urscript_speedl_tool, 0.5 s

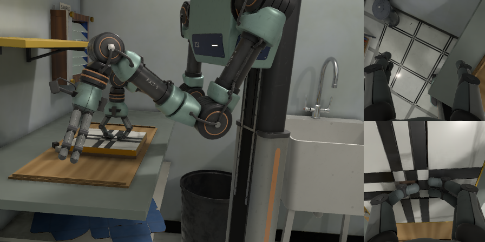R -233 368 1241, 0 100 0, 100 0 -5, 15, tips 0 -18 130, 12 14 131, -12 14 131. L -234 235 691, -28 92 -27, -36 16 92, 126, tips 0 75 145, 12 -74 147, -12 -74 147. Base. Camera 410, 1 22 97, 100 -6 0

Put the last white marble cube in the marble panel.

speedl(in_tool([0.000, 0.000, 0.000, 0.00, 0.00, 0.00]), a=5) # right
rq_move(205) # right
set_thumb([0.000, -0.004, -0.002]) # right
set_index([0.000, 0.009, 0.000]) # right
set_middle([0.000, 0.009, 0.000]) # right
speedl(in_tool([0.000, 0.000, 0.000, 0.00, 0.00, 0.00]), a=5) # left
rq_move(0) # left
set_thumb([0.000, 0.000, 0.000]) # left
set_index([0.000, 0.000, 0.000]) # left
set_middle([0.000, 0.000, 0.000]) # left
set_base([0.000, 0.000, 0.000])
